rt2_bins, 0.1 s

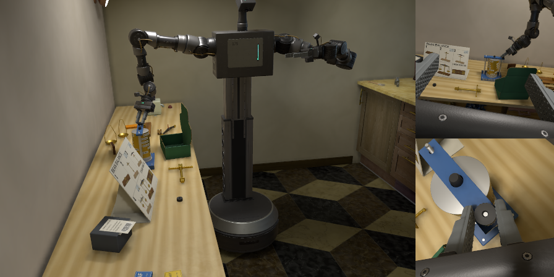R 281 -649 1034, 56 -32 -76, -50 -87 0, 27. L 454 170 1387, 1 -100 -7, -99 -1 -13, 110. Base. Camera 2267 -494 1637, -93 11 -35, 13 99 -3

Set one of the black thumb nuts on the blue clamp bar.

0 128 128 128 128 128 128 154 128 128 128 128 128 128 0 128 128 128
